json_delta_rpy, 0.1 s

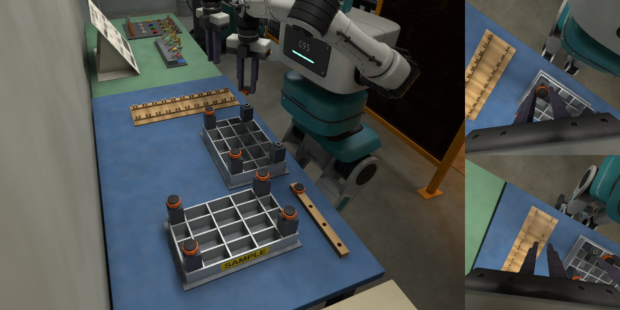R 288 -321 194, 1 1 -100, -20 98 1, 24. L 270 -114 167, 0 0 -100, -58 82 0, 32. Base. Camera 777 705 687, -37 -67 -64, -87 48 0

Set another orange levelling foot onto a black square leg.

{"left": {"position": {"x": -0.1, "y": 0.0, "z": -4.9}, "grip": 0.00}}
